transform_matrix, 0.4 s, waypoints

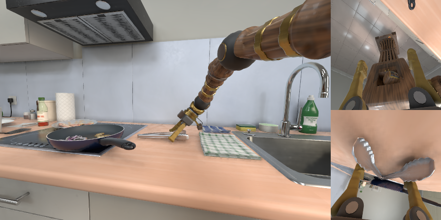R 607 -510 921, 51 41 -76, -69 72 -7, 94. L 361 -49 1243, 0 1 -100, 0 -100 -1, 100. Camera 157 -61 1097, 74 -66 -9, -67 -75 1
right matrix: -0.513 -0.693 0.506 0.607 -0.563 0.717 0.411 -0.510 -0.648 -0.074 -0.758 0.921; gripper: 0.094
left matrix: 1.000 0.000 0.000 0.361 0.000 -1.000 0.006 -0.049 0.000 -0.006 -1.000 1.243; gripper: 0.100

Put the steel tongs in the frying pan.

right matrix: -0.515 -0.692 0.506 0.607 -0.560 0.718 0.412 -0.510 -0.649 -0.071 -0.758 0.921; gripper: 0.049
left matrix: 1.000 0.000 0.001 0.361 0.000 -1.000 0.005 -0.049 0.001 -0.005 -1.000 1.243
